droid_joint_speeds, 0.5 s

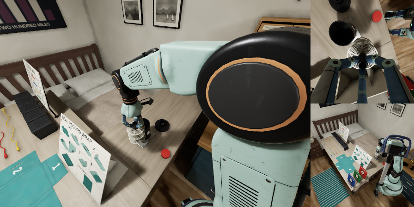R joints -21 9 101 -3 63 -131, 412 153 278, -1 -1 -100, -89 45 1, 18, tips 0 -16 145, 15 9 145, -15 9 146. Torso joints 280. Base. Camera 51 181 719, 70 -26 -66, -35 -94 0

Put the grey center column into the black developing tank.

[0.01, 0.16, -0.26, -0.01, 0.10, -0.42, 0.97, 0.000, 0.000, 0.000, 0.000, 0.000, 0.000, 0.000, 0.000, 0.000, 0.000, 0.000, 0.000, 0.000]
